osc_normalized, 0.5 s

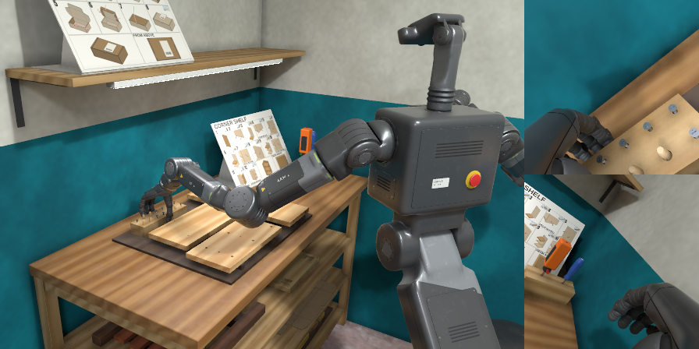R 462 -271 293, 41 11 -91, 88 23 42, 70, tips 15 4 124, 21 89 125, 4 89 125, -12 90 122, -28 91 108. L 489 656 36, 0 0 -100, -76 -64 0, 58, tips 15 -9 125, 21 -82 125, 4 -82 125, -12 -81 122, -28 -81 109. Base. Camera -918 814 689, 88 -33 -34, -34 -94 3

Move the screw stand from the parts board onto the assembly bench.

[0.000, 0.000, 0.000, 0.000, 0.000, 0.000, -0.47, 0.000, 0.000, 0.000, 0.000, 0.000, 0.000, 0.000, 0.000, 0.000, 0.000, 0.000, 0.000, 0.000, 0.000, 0.000, 0.000, 0.000, 0.000, 0.000, 0.000, 0.000, 0.18, 0.014, -0.230, -0.056, -0.006, 0.137, -0.022, 0.000, 0.071, -0.015, -0.001, 0.009, -0.005, 0.000, 0.000, 0.000, 0.000, 0.000, 0.000]
